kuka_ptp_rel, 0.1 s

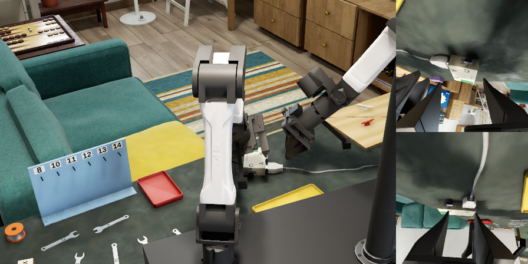R joints 32 22 127 -10 68 -23, 396 -37 59, 32 64 -70, -89 46 1, 46. L joints 27 18 133 -16 79 14, 403 74 63, 52 -48 -70, 40 87 -30, 75. Camera -650 551 886, 80 -25 -54, -33 -94 -5

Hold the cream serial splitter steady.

R: PTP_REL {A1 -0.03, A2 0.26, A3 0.01, A4 -0.46, A5 -0.40, A6 -0.24}
L: PTP_REL {A1 0.00, A2 0.41, A3 0.00, A4 -0.59, A5 -0.31, A6 -0.13}
